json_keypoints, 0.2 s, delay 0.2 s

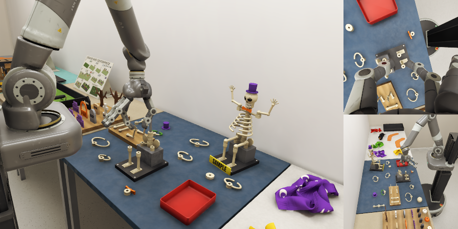R 415 69 227, -9 -21 -97, -98 21 4, 29, tips 0 -27 176, 30 125 157, 0 25 178, -30 124 157. Base. Camera -13 -755 636, 54 76 -37, 82 -56 5
{"arm": {"points": [425.1, 94.4, 343.8, 438.4, 64.0, 226.0, 391.0, 74.2, 228.0], "thumb": [0.0, -27.2, 175.5], "index": [30.3, 125.0, 156.6], "middle": [0.0, 24.7, 177.7], "ring": [-30.3, 124.2, 157.1]}, "base": [0.0, 0.0, 0.000]}

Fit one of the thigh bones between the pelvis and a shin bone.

{"arm": {"points": [429.1, 156.5, 409.8, 436.6, 130.9, 290.3, 395.0, 155.8, 292.2], "thumb": [0.0, -26.8, 175.4], "index": [30.3, 124.8, 156.3], "middle": [0.0, 24.4, 177.7], "ring": [-30.3, 124.0, 157.2]}, "base": [-0.1, 0.0, 0.000]}
